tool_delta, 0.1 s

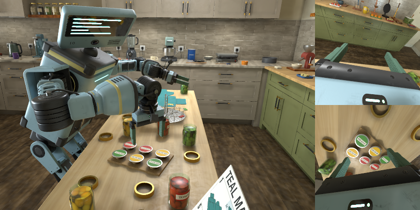R -33 398 783, -2 99 14, -87 6 -48, 110. L 182 302 1339, 95 27 -14, -15 0 -99, 110. Base. Camera 553, 0 32 95, 100 -1 0

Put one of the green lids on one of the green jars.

R498485497496507506500 L500500500 B500500500
